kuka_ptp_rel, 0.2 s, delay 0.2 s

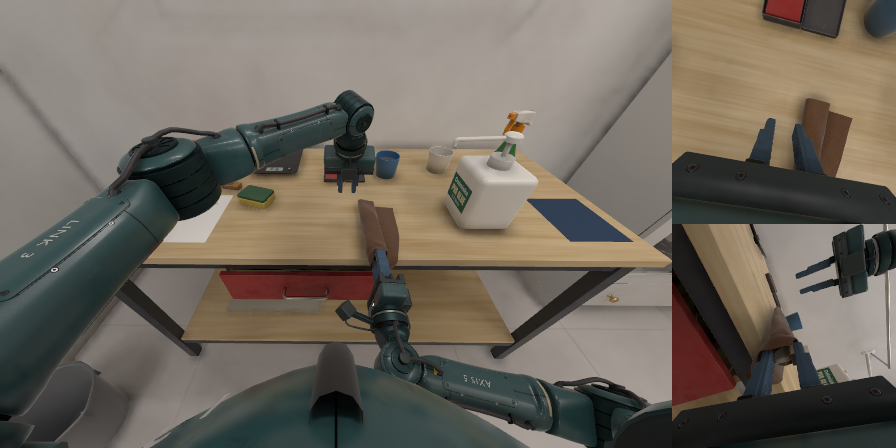R joints 21 34 -75 124 -60 -79 1, 431 -96 773, 100 -1 1, -1 -11 99, 27. L joints 92 -1 -86 53 75 -84 -126, 614 -29 846, 31 1 -95, -1 -100 -1, 24. Torso joints 234. Base. Head 0 42. Camera 113 0 1168, 74 0 -67, 0 -100 0

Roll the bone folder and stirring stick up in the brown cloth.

R: PTP_REL {A1 -1.43, A2 -0.33, A3 1.62, A4 0.18, A5 -0.08, A6 0.59, A7 6.63}
R: GRIP(20.9)
